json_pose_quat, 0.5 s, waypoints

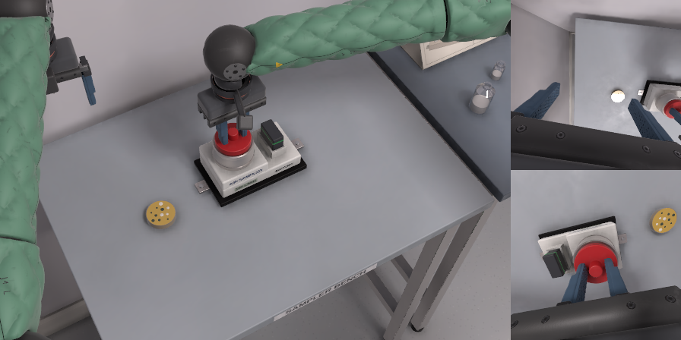R 801 180 133, 0 0 -100, 0 100 0, 29. L 901 455 263, 0 0 -100, -13 -99 0, 110. Camera 116 528 1135, 49 -28 -83, -49 -87 1
{"right": {"position": [0.801, 0.180, 0.133], "rotation": [0.000, 0.002, 1.000, 0.000], "gripper": 0.029}, "left": {"position": [0.901, 0.455, 0.263], "rotation": [0.001, -0.998, 0.067, -0.001], "gripper": 0.110}}

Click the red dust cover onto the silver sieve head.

{"right": {"position": [0.801, 0.179, 0.148], "rotation": [-0.001, 0.006, 1.000, -0.002], "gripper": 0.035}, "left": {"position": [0.901, 0.454, 0.263], "rotation": [0.001, -0.997, 0.075, 0.001]}}
